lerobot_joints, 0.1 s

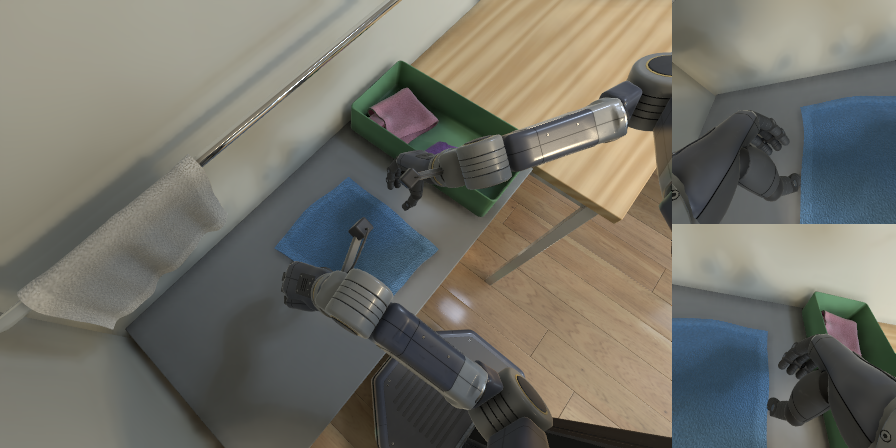R joints 55 75 -102 113 40 -73 97, 471 -173 97, 0 26 -97, 90 -43 -12, 42, tips 15 18 124, 21 75 125, 4 76 125, -13 76 122, -28 77 109. L joints -74 37 68 108 -37 -85 22, 472 74 98, 0 -26 -97, -90 -43 12, 42, tips 15 -19 124, 21 -75 125, 4 -76 125, -12 -76 122, -28 -77 109. Torso joints 560. Camera 315 171 775, 28 -28 -92, -74 -67 -3
{"right_j1.pos": 55.1, "right_j2.pos": 74.9, "right_j3.pos": -102.1, "right_j4.pos": 113.2, "right_j5.pos": 40.3, "right_j6.pos": -73.1, "right_j7.pos": 97.2, "right_grip.pos": 44, "right_thumb_x.pos": 14.8, "right_thumb_y.pos": 18.3, "right_thumb_z.pos": 124.1, "right_index_x.pos": 21.2, "right_index_y.pos": 75.3, "right_index_z.pos": 125.3, "right_middle_x.pos": 3.9, "right_middle_y.pos": 75.6, "right_middle_z.pos": 125.3, "right_ring_x.pos": -12.6, "right_ring_y.pos": 75.9, "right_ring_z.pos": 121.7, "right_little_x.pos": -27.8, "right_little_y.pos": 77.4, "right_little_z.pos": 109.4, "left_j1.pos": -74.4, "left_j2.pos": 36.9, "left_j3.pos": 68.2, "left_j4.pos": 108.4, "left_j5.pos": -36.7, "left_j6.pos": -84.9, "left_j7.pos": 21.7, "left_grip.pos": 43, "left_thumb_x.pos": 14.8, "left_thumb_y.pos": -18.7, "left_thumb_z.pos": 124.4, "left_index_x.pos": 20.9, "left_index_y.pos": -75.4, "left_index_z.pos": 125.2, "left_middle_x.pos": 4.2, "left_middle_y.pos": -75.5, "left_middle_z.pos": 125.1, "left_ring_x.pos": -12.5, "left_ring_y.pos": -76.0, "left_ring_z.pos": 121.7, "left_little_x.pos": -27.8, "left_little_y.pos": -77.5, "left_little_z.pos": 108.9, "t1.pos": 560.0}

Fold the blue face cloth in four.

{"right_j1.pos": 54.6, "right_j2.pos": 76.4, "right_j3.pos": -102.9, "right_j4.pos": 110.9, "right_j5.pos": 40.2, "right_j6.pos": -67.2, "right_j7.pos": 90.7, "right_grip.pos": 44, "right_thumb_x.pos": 14.9, "right_thumb_y.pos": 18.1, "right_thumb_z.pos": 124.1, "right_index_x.pos": 21.2, "right_index_y.pos": 75.4, "right_index_z.pos": 125.3, "right_middle_x.pos": 3.9, "right_middle_y.pos": 75.7, "right_middle_z.pos": 125.2, "right_ring_x.pos": -12.6, "right_ring_y.pos": 76.0, "right_ring_z.pos": 121.7, "right_little_x.pos": -27.7, "right_little_y.pos": 77.6, "right_little_z.pos": 109.4, "left_j1.pos": -70.8, "left_j2.pos": 36.8, "left_j3.pos": 66.4, "left_j4.pos": 106.2, "left_j5.pos": -32.4, "left_j6.pos": -82.8, "left_j7.pos": 14.4, "left_grip.pos": 44, "left_thumb_x.pos": 15.0, "left_thumb_y.pos": -19.2, "left_thumb_z.pos": 124.4, "left_index_x.pos": 20.9, "left_index_y.pos": -75.5, "left_index_z.pos": 125.1, "left_middle_x.pos": 4.3, "left_middle_y.pos": -75.6, "left_middle_z.pos": 125.0, "left_ring_x.pos": -12.5, "left_ring_y.pos": -76.1, "left_ring_z.pos": 121.7, "left_little_x.pos": -27.7, "left_little_y.pos": -76.7, "left_little_z.pos": 109.2, "t1.pos": 559.9}
